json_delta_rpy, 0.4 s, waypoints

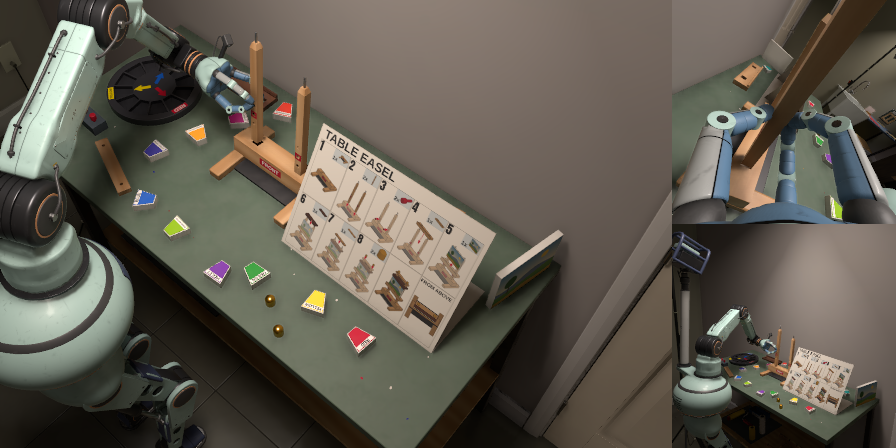R 537 5 187, 11 -99 -13, -99 -12 10, 13, tips 0 -21 146, 7 10 141, -5 9 141. Base. Camera -184 -900 1304, 43 39 -81, 67 -75 0

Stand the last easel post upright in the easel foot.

{"arm": {"position": {"x": -0.1, "y": 0.1, "z": -9.2}, "rotation": {"roll": 0.0, "pitch": 0.0, "yaw": 0.2}, "grip": 0.00, "thumb": {"thumb_x": 0.0, "thumb_y": 18.1, "thumb_z": -9.0}, "index": {"index_x": -10.5, "index_y": -11.9, "index_z": -8.5}, "middle": {"middle_x": 9.5, "middle_y": -11.5, "middle_z": -8.0}}, "base": {"forward": 0.1, "left": 0.0, "turn_left": 0.0}}
